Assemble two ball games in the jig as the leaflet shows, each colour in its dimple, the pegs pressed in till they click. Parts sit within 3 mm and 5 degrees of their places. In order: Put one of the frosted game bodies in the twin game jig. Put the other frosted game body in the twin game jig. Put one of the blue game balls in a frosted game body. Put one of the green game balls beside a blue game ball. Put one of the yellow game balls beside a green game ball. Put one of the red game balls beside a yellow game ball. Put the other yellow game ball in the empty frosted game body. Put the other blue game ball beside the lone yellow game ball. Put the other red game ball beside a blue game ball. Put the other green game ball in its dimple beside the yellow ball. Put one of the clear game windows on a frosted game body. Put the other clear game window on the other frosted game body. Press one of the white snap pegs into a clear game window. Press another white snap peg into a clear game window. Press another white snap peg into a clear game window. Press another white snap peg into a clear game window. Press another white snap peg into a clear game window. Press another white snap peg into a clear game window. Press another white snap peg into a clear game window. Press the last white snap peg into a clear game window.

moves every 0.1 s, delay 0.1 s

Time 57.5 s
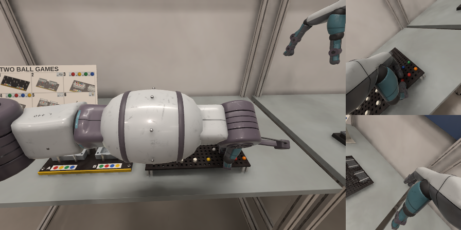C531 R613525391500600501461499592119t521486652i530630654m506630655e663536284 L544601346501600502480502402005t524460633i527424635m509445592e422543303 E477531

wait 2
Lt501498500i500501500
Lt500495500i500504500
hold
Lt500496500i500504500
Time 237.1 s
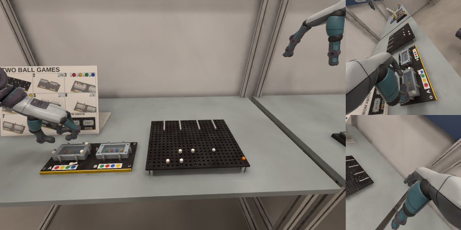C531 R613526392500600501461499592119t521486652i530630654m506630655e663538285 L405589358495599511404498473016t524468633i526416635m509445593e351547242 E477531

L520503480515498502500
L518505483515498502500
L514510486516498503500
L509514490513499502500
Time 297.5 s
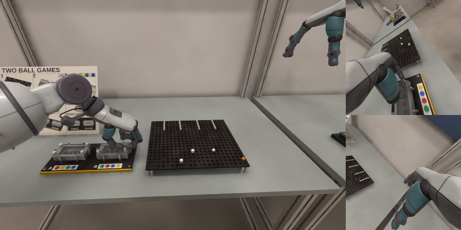C531 R613526392500600501461499592119t521486652i530630654m506630655e663538285 L458598358496600503403497475000t524456633i527430636m509445580e366551265 E477531

L500507500
L500509500
L500509500m500500499
L500511500
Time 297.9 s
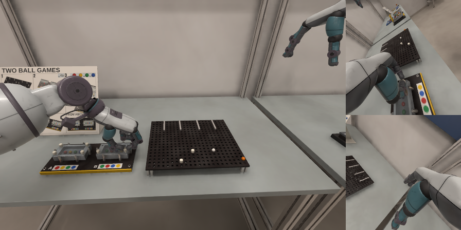C531 R613526392500600501461499592119t521486652i530630654m506630655e662538285 L458599358496600503403497475000t524456633i527430636m509444579e366551265 E477531

L500511500
L499510500
hold
L500504500
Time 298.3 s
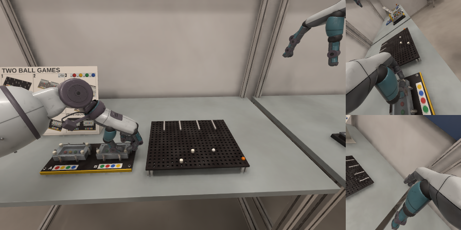C531 R613526392500600501461499592119t521486652i530630654m506630655e663538285 L458600358496600503403497475000t524456633i527430635m509444578e366552265 E477531

L500502500
hold
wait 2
L500501500t501496499i501503499
Lt500500499i500501500
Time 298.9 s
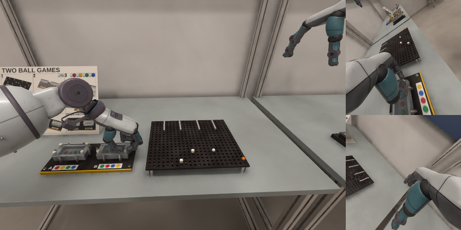C531 R613526392500600501461499592119t521486652i530630654m506630655e663538285 L458600358496600503403497475000t524456633i527430636m509444578e366552265 E477531

Lt500501500i500499500
hold
Lt500501500i500498500
Lt500502500i500498500
Lt500506501i499494500m500500501
Lt501506501i499494500m500501506
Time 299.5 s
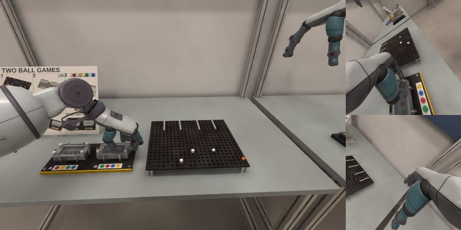C531 R613526392500600501461499592119t521486652i530630654m506630655e663538285 L458600358496600503403497475001t524458633i527429635m509444578e366552265 E477531

L500497500t500503500m500500507e499495500
L500492500t501499500m500500507
L502486499t500498500m500500507
L505480499m499501506
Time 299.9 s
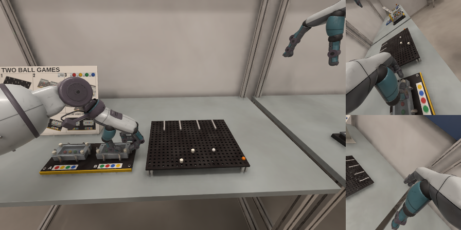C531 R613526392500600501461499592119t521486652i530630654m506630655e663537285 L458599358496600503403497475008t524462633i526423636m509445585e366551264 E477531

L516480497m499501505
L532485493e510489513
L545492490500498500500e512490515
L551496489500495499500e514491516
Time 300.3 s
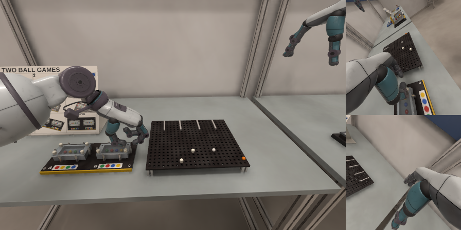C531 R613526392500600501461499592119t521486652i530630654m506630655e663537285 L465592356496600503403497475006t524461633i526423636m508446592e368547267 E477531

L552499488499492498500e514494515
L552499488499490498500e517493517
L552500488500490498500e517493517
L551501488500491498500e519493518
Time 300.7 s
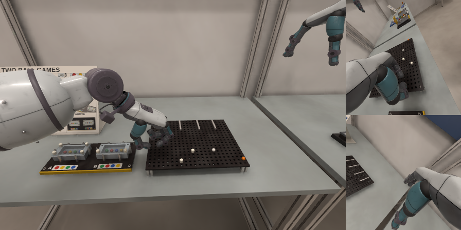C531 R613526392500600501461499592119t521486652i530630654m506630655e663537285 L486591351497600501406497465006t524461633i526422636m508446592e374544274 E477531

L544504489500491497500e518496516
L533508492500490497500
L519512495500492498500
L508514498
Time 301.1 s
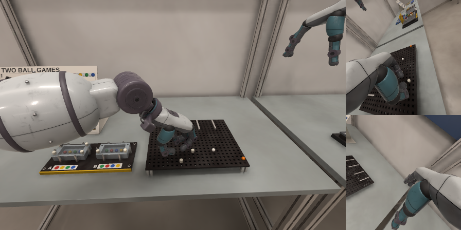C531 R613526392500600501461499592119t521486652i530630654m506630655e662537285 L505592347499600500412499452006t524461633i526422636m508446592e381541281 E477531

L501512500
L499508500
L500504500
hold
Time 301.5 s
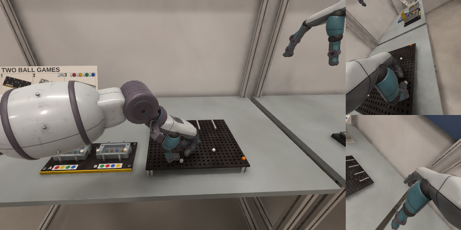C531 R613526392500600501461499592119t521486652i530630654m506630655e663537285 L507597346500600500414500449006t524461633i526422636m508446592e382544281 E477531

L500500500
hold
hold
L500504500
L500509500
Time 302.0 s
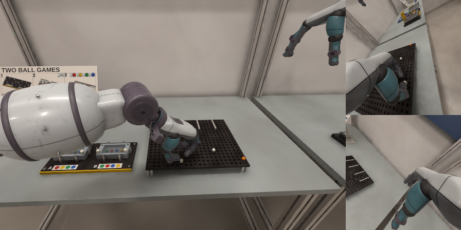C531 R613526392500600501461499592119t521486652i530630654m506630655e663537285 L507597346500600500414500449006t524461633i526422636m508446592e382544281 E477531

L500510500
L500507500
L500504500
hold
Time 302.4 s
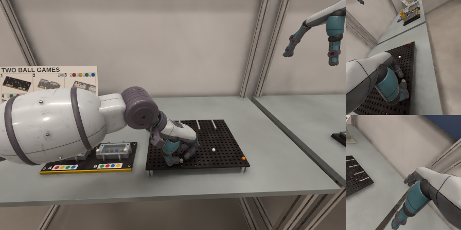C531 R613526392500600501461499592119t521486652i530630654m506630655e663537285 L507601346500600500414500449006t524461633i526422636m508446592e382546281 E477531

hold
hold
Lt500497500i500504500
Lt500495500i501505500
Li501505500
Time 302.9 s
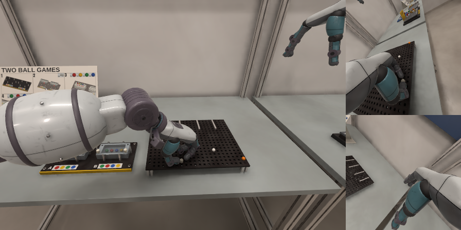C531 R613526392500600501461499592119t521486652i530630654m506630655e663537285 L507601346500600500414500449004t524459633i526424636m508446592e382546281 E477531

Lt500496500i501505500
Lt500497500i500505500
Lt500502500i500502500
Lt500499498i500502498
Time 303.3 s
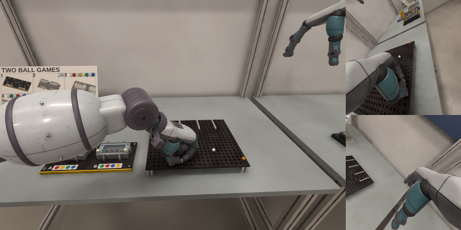C531 R613526392500600501461499592119t521486652i530630654m506630655e663537285 L507601346500600500414500449000t524456634i527429636m508446592e382546281 E477531

Lt501497498i501503498m501500497
L500500500t501496498i501504498m501500496
Lm500500496
L500498500t500496498m500500496
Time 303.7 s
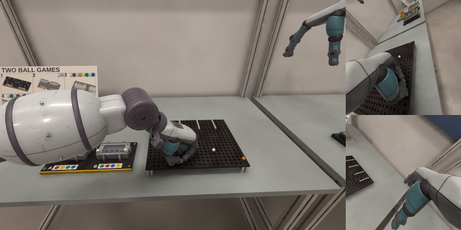C531 R613526392500600501461499592119t521486652i530630654m506630655e663537285 L507601346500600500414500449000t524456633i528430635m509446589e382546281 E477531

L500495500t500496499m500500496
L500491500t500497499i500503499m500500496e498492499
L500488500m500500496e499490500
L498483501m500499497e498489499
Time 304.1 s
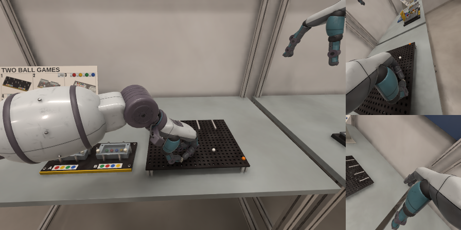C531 R613526392500600501461499592119t521486652i530630654m506630655e663537285 L507599346500600500414500449000t524456633i527430636m509446584e382545281 E477531

L495478502e497489498
L483477508e492490493
L466484515e485495487
L453491520500502500500i501503498e480502482
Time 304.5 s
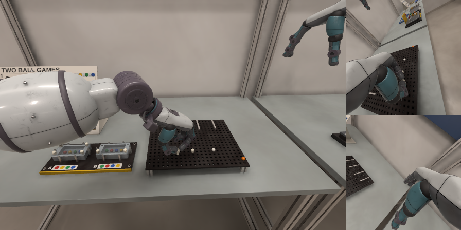C531 R613526392500600501461499592119t521486652i530630654m506630655e662538285 L502590348500600500414500449000t524456633i527430636m509445582e381541280 E477531

L448496522499505500500e483508484
L448499523499508500500e486510486
L448500523500510500500t501496499i501504498m500500499e489510489
L448500522500510501500t501495498m500500498e492508492
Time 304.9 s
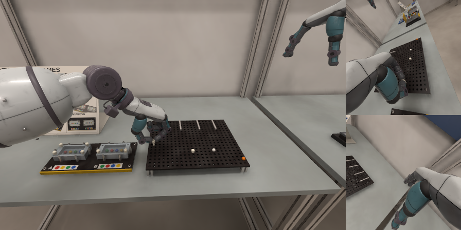C531 R613526392500600501461499592119t521486652i530630654m506630655e663538285 L481588358501600500410501457000t524456633i528430636m509445582e374543273 E477531

L449500522500509501500i501505497e494507493
L456502519500509501500t501494498i501506497m500500498
L467508514499510501500t501493497i501507496
L480513509499508501500
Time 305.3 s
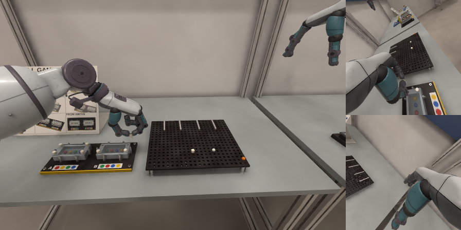C531 R613526392500600501461499592119t521486652i530630654m506630655e663538285 L461589366500600500405501470000t524456633i528430636m509445579e371547270 E477531

L492514504m500499499
L499512501
L501508499t500495498i500506498
L500503500t500497498i500504498m500500501
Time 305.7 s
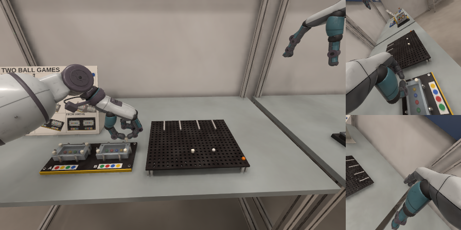C531 R613526392500600501461499592119t521486652i530630654m506630655e663538285 L457594368500600500403500475000t524456633i528430636m509444578e371551271 E477531

L500501500500500501500t500497499m500501502
hold
Lm500501502
hold
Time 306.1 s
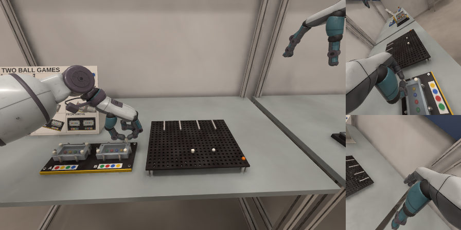C531 R613526392500600501461499592119t521486652i530630654m506630655e663538285 L457595368499600500403499475000t524456634i527430636m509445580e372551271 E477531

L501501500501500501500
L501503501502500503500
L502504501502500504500
L501504500
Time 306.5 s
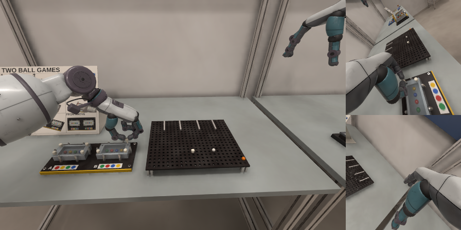C531 R613526392500600501461499592119t521486652i530630654m506630655e663538285 L458596368496600501403497475000t524456634i527430636m509445581e372550271 E477531

L500505500
L499506500
L500505500e499499499
hold
